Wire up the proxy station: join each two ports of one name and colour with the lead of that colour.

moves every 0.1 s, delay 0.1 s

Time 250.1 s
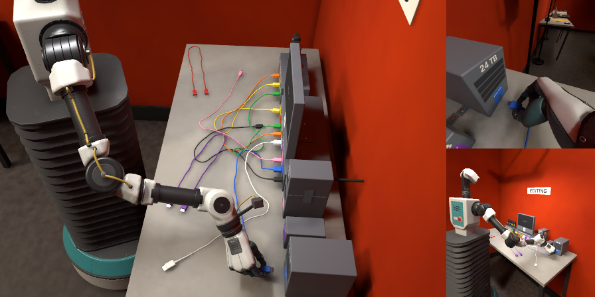C547 R528761382555583498496500400006t517531624i515561625m507544564r490543557l478541551e422709426

Rt500507498i501493498
hold
hold
Rm500499501
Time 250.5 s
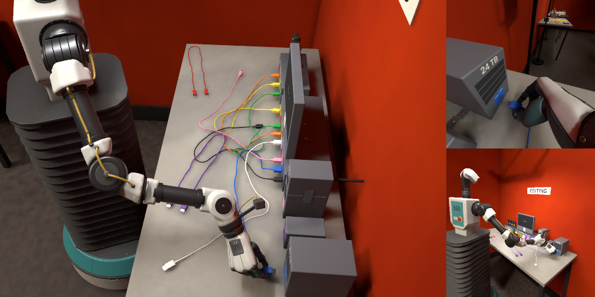C547 R529761382556583498496500400007t517531624i515561625m507545563r490543556l478541551e424710427

hold
R504499500500501500500
R508499500
R507499501
hold
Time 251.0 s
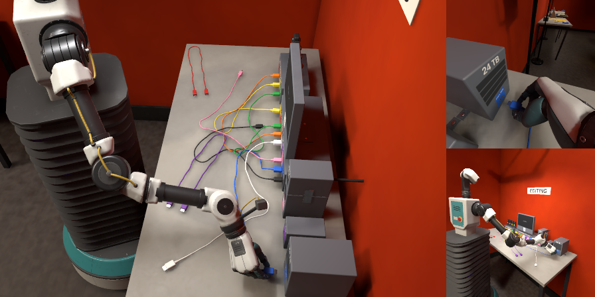C547 R530761382556583497495500400006t517531624i515561625m507544564r490543556l478541551e427711429

hold
hold
hold
hold
hold
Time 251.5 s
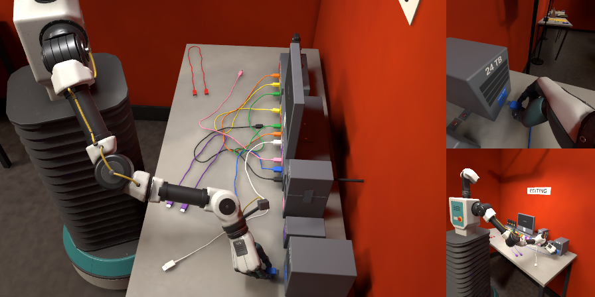C547 R531761382556583497495500400006t517531624i515561625m507544564r490543556l478541551e427711430

R499497502
hold
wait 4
Rt499507499
hold
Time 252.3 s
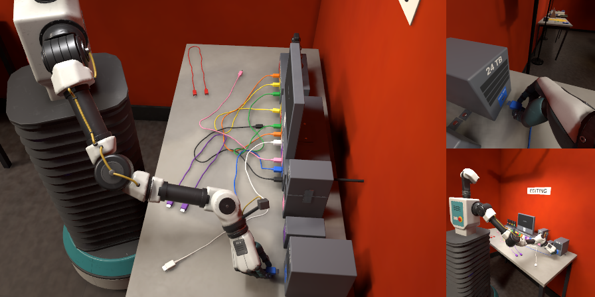C547 R531761382556583497495500400006t517531624i515561625m507544564r490543556l478541551e427711430

hold
hold
hold
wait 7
R502497496t500508497i501492497
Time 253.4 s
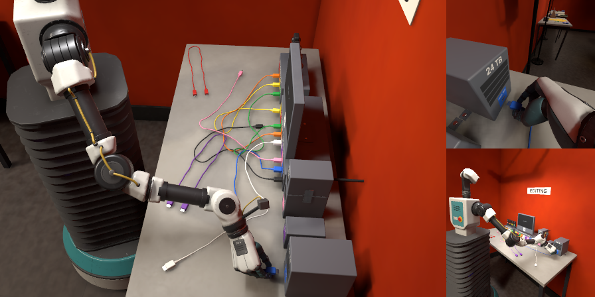C547 R531761382556583497495500400006t516531625i515561625m507544564r490543556l478541551e427711430

R505497493t500509497m500501499
R506497495
R504498499
hold
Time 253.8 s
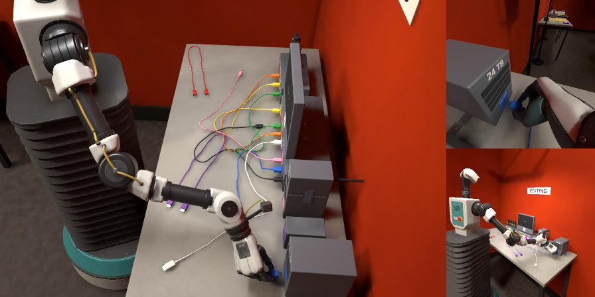C547 R533761380556583497495500400006t516531624i516561625m507545563r490543556l478541551e430711431

R500497501
hold
hold
hold
R501498500
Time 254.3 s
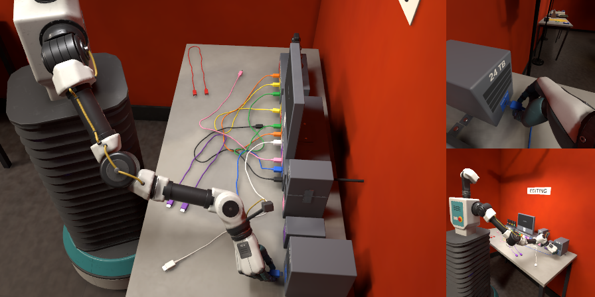C547 R534761380556583497495500400006t516532624i516561625m507545563r490543556l478541551e431711432

R503499500
R504498501
R503498501
R502498501
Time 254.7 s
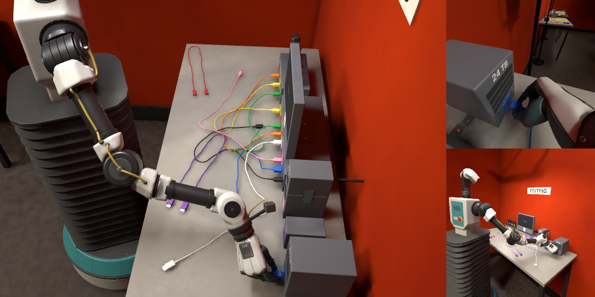C547 R535761380556583497495500400006t516532624i516561625m507545563r490543556l478541551e433711433

R502498501
R502497501
R502498501t501510497i501489497l501501500
R502498501t502512496i502487496
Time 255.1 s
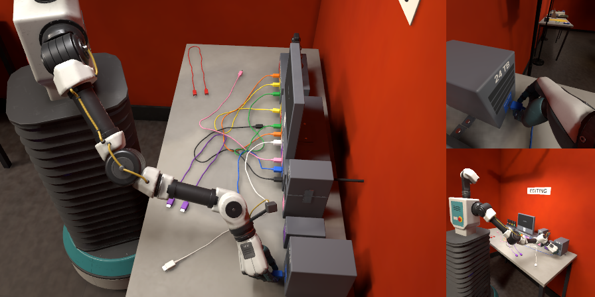C547 R536761379555583497495500400006t515532624i515561625m507545563r490543556l478541551e434711434

Rt503514496i503485496
Rt503516495i503484494
Rt503518494i503482493
Rt504519494i503481493
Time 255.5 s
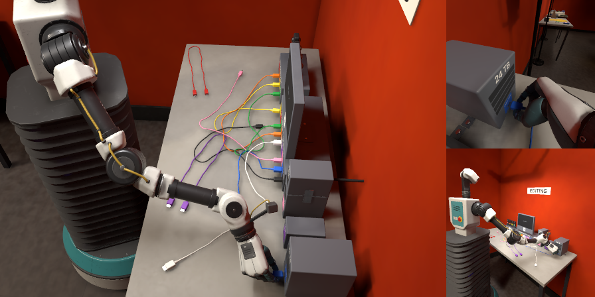C547 R536761379555583497495500400006t515532624i516561625m507545563r490543556l479542551e435711435

R502498503500500499500t505527489i505474488
R503498503501501499500t505530487i505471486
R504498504502502498500t505530487
R505498505502503498500i506470486
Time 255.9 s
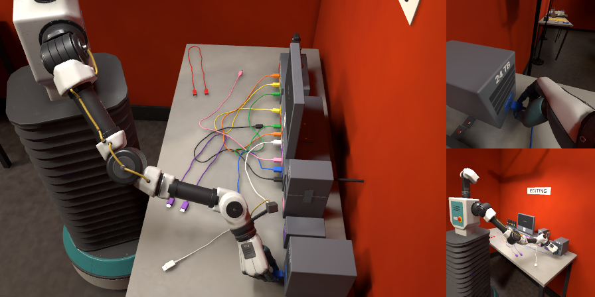C547 R536761379556583497494501400005t514533624i516560625m507545563r490543556l479542551e435711435

R507498506502503498500
R508498506502503497500
R509497505503503497500
R510498506503503497500
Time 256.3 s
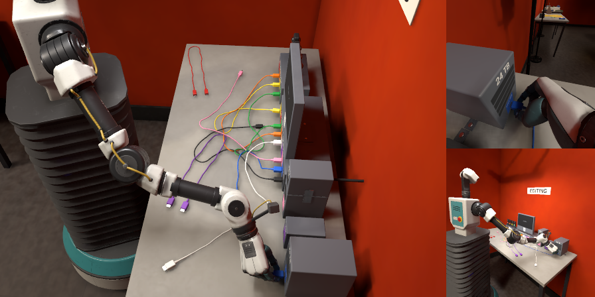C547 R537761380558582496488504401004t513534623i515561625m507545563r490543556l479542551e437711437

R510497506502502497500t508528488
R507499505
hold
R506498505501499499500
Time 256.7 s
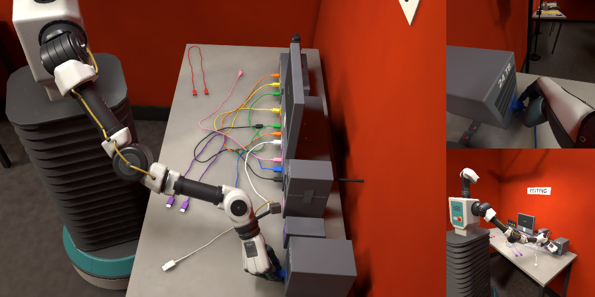C547 R538761380559581496485506401004t513535623i515562625m507545563r490543556l479542551e439710438

hold
hold
R503497503t507521492i504476490
R501497502t502507498i501491498
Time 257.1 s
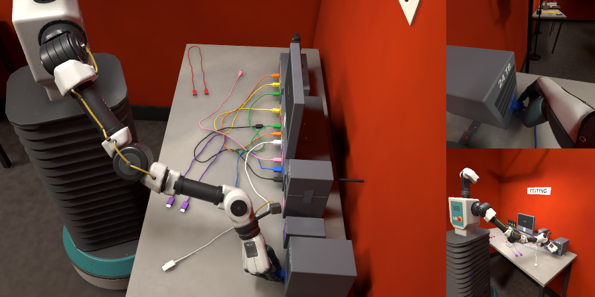C547 R538761380559581496485506401004t513535623i515562625m507545563r490543556l479542551e440710438

R500497502t500499500i500501500
R500497502t500497500i500503500
R499497502t501495500i500504500
R495495502t501491500i500505499m500498503r500499502l500498502
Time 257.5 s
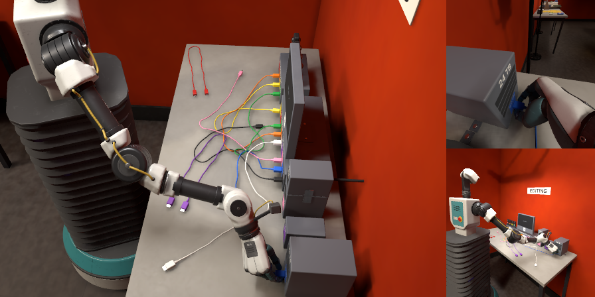C547 R539761380560580497486507401008t512532623i515566626m507545563r490543556l479542551e438710437

R487490502t502493501i500505499m500499503r500498506l500499503
R479484505500498501500i500502500m499499508r500499504l501498505
R475482517500494504500m499499507l500499504
R476482531500489507500i500499500m499500506r500500502
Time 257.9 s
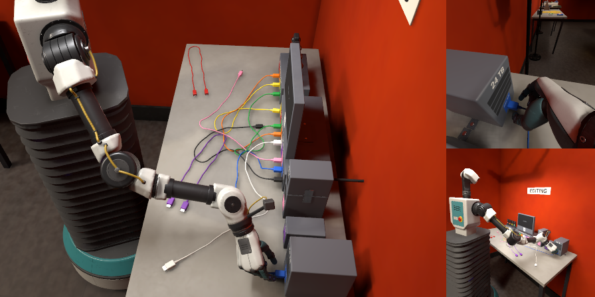C547 R533757382559581498488506401018t514524624i515571625m506543569r490541561l479540555e431710431

R481486544500484510500m500500502l500500502
R488490552499481512500m500500502r500500502
R493493554498479514500i500499500m500500502r500500502l500500502
R496494554497477515500
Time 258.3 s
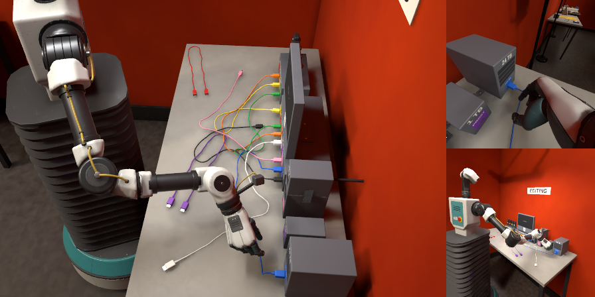C547 R526752400546588508509505401017t514524624i515570625m506543573r490541563l478540558e420705421

R496494552496476515500r500500502
R494494550495475515500l501500501
R488495547493475514500r500499501
R481495545492475513500r500499501
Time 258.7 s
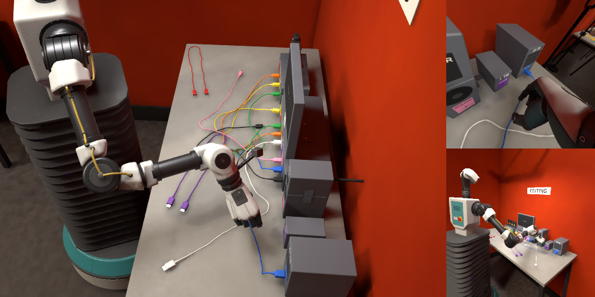C547 R523751420523596514540504409017t514524624i515570625m506543574r490541565l479539559e421709425

R472496539491475512500
R464497532490476512500
R457499525489476511500
R454499520489476510500
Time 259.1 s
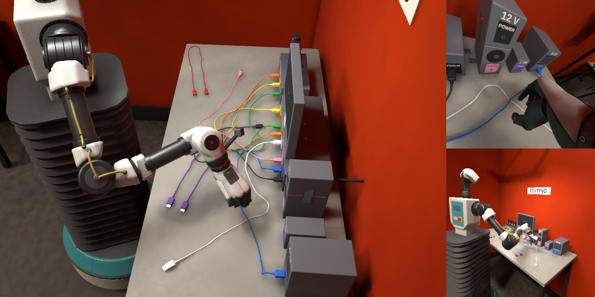C547 R510750435503600505568502427017t514524624i515570625m506543574r490540566l479539560e416712426

R452500518489477509500
R451500518489478507500
R453501518490481506500
R457501517492484505500
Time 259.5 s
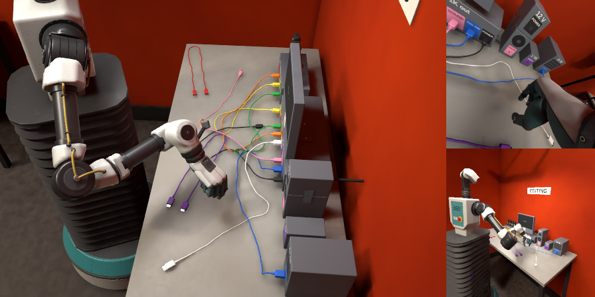C547 R490750441493599488588500452017t514524624i515570625m506543574r490540566l479539560e405703416

R463503515493487503500
R470504512495490502500
R479507508497495502500
R488507504498497501500
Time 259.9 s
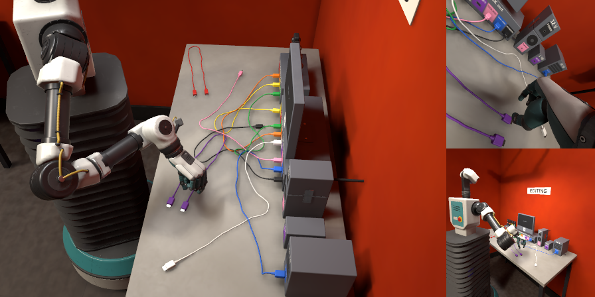C547 R476752445492597478594500467017t514524624i515570625m506543574r490540566l479539560e395699413

R495506503
hold
hold
hold
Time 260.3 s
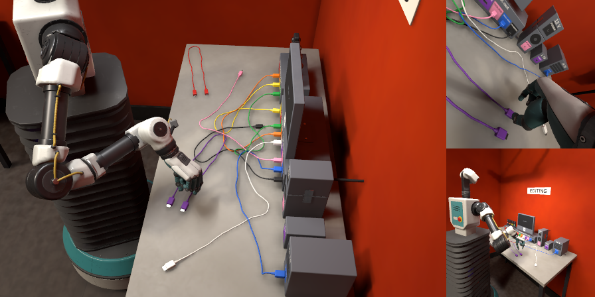C547 R474754446492597476595501469017t514524624i515570625m506543574r490540566l479539560e389704417

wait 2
R502500502
hold
R502500502
hold
